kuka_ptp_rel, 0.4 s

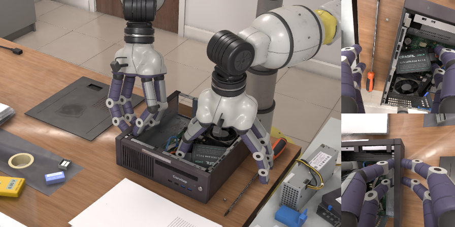R joints 79 -13 -60 28 56 -73 123, 998 122 81, 30 22 -93, 11 -98 -19, 10, tips 29 -18 233, 29 18 233, -29 21 233, -29 -7 233. L joints 80 20 -74 40 -104 95 -54, 940 379 49, -7 -1 -100, 31 -95 -2, 202, tips 29 115 235, 29 -115 234, -29 -116 235, -29 115 235. Torso joints 590. Camera 1924 925 930, -67 -50 -55, -61 79 2

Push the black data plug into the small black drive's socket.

R: GRIP(0.0)
L: PTP_REL {A1 0.08, A2 -0.50, A3 -0.05, A4 -0.60, A5 -0.03, A6 -0.09, A7 -0.08}
L: GRIP(201.6)
